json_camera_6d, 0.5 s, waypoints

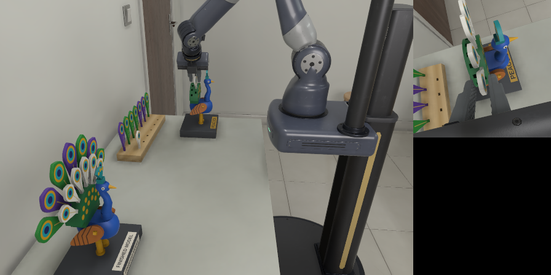R -45 -230 1271, 5 49 87, 100 4 -8, 20. Base. Camera 1392, 0 -89 -46
{"arm": {"position": [-0.045, -0.230, 1.271], "rotation": [0.076, -0.870, 0.487, 0.996, 0.043, -0.079], "gripper": 0.020}, "base": [0.000, 0.000, 0.000]}

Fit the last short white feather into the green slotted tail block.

{"arm": {"position": [-0.087, -0.224, 1.220], "rotation": [0.090, -0.818, 0.569, 0.995, 0.051, -0.084], "gripper": 0.020}, "base": [0.000, 0.000, 0.000]}
